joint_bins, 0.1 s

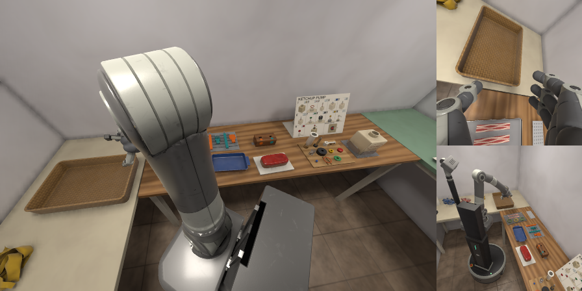R joints 11 2 -14 131 64 33 -53, 584 -105 268, 68 17 -71, 60 -70 40, 101, tips 0 -68 176, 30 56 178, 0 56 178, -30 56 178. Torso joints 754. Base. Head -62 48. Camera -23 87 802, 31 -59 -74, -88 -47 0

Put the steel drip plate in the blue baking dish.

125 135 124 120 97 123 159 136 128 131 129 128 125 128 128 125 128 128 125 128 128 128 128 128 128 128
